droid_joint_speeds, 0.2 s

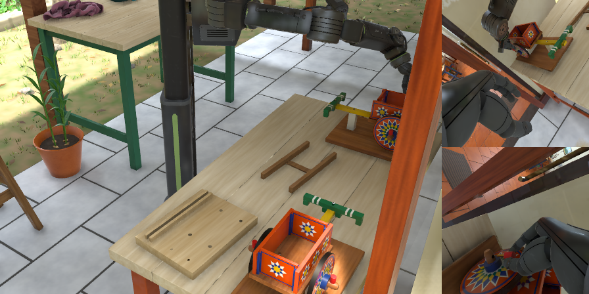R joints 90 24 -112 64 55 -68 64, 676 -232 131, -9 -35 -93, 97 -26 0, 2, tips 13 28 105, 14 49 106, 6 37 57, -9 34 51, -18 34 46. L joints -47 138 42 123 94 -27 24, 462 101 253, 0 0 -100, -64 77 0, 42, tips 13 -12 104, 20 -66 105, 5 -66 105, -9 -34 55, -18 -33 50. Torso joints 788. Base. Camera 136 -1704 872, -4 84 -54, 100 5 0

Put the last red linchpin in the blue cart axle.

[-0.02, -0.04, 0.01, -0.08, 0.05, -0.02, -0.05, 1.00, 0.000, 0.000, 0.000, 0.000, 0.000, 0.000, 0.000, 0.000, 0.000, 0.000, 0.000, 0.000, 0.000, 0.000, 0.000, 0.00, 0.00, 0.00, 0.00, 0.00, 0.00, 0.00, 0.48, 0.000, 0.000, 0.000, 0.000, 0.000, 0.000, 0.000, 0.000, 0.000, 0.000, 0.000, 0.000, 0.000, 0.000, 0.000, 0.000, 0.000, 0.000, 0.00]
